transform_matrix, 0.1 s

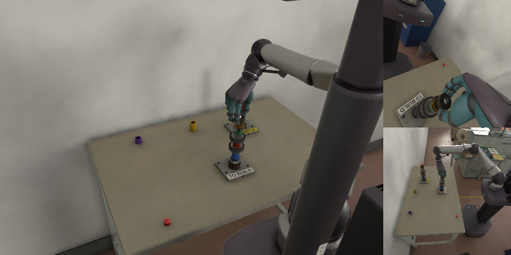R 565 -95 998, 1 1 -100, -45 89 0, 34, tips 16 23 125, 24 72 126, 6 71 125, -10 40 66, -21 39 59. Camera -259 401 1605, 77 -29 -57, -35 -94 1
matrix: -0.891 -0.453 0.014 0.565 -0.453 0.892 0.007 -0.095 -0.015 0.001 -1.000 0.998; gripper: 0.034; thumb: 0.016 0.023 0.125; index: 0.024 0.072 0.126; middle: 0.006 0.071 0.125; ring: -0.010 0.040 0.066; little: -0.021 0.039 0.059

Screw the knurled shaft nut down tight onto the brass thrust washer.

matrix: -0.788 -0.615 -0.001 0.564 -0.615 0.788 0.008 -0.094 -0.004 0.007 -1.000 0.997; gripper: 0.016; thumb: 0.016 0.036 0.122; index: 0.023 0.064 0.125; middle: 0.006 0.063 0.123; ring: -0.010 0.040 0.063; little: -0.021 0.039 0.057
